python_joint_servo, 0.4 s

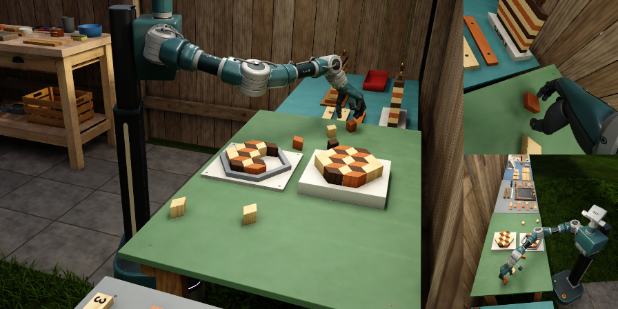R joints 76 21 -73 57 55 -60 30, 756 -80 67, -1 0 -100, 99 14 -1, 49, tips 15 15 124, 24 78 126, 6 79 126, -10 41 66, -21 39 59. Torso joints 681. Base. Camera 297 -1747 650, 1 91 -41, 100 0 1
arm.servo_j([1.325, 0.373, -1.281, 1.001, 0.968, -1.039, 0.527])
arm.gripper.move(0.049)
arm.move_thumb(0.015, 0.015, 0.124)
arm.move_index(0.024, 0.078, 0.126)
arm.move_middle(0.006, 0.079, 0.126)
arm.move_ring(-0.010, 0.041, 0.066)
arm.move_little(-0.021, 0.039, 0.059)
torso.move(0.681)
base.move(0.000, 0.000, 0.000)

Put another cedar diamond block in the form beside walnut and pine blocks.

arm.servo_j([1.333, 0.275, -1.273, 0.839, 0.973, -0.991, 0.469])
arm.move_thumb(0.015, 0.014, 0.124)
arm.move_little(-0.022, 0.039, 0.059)
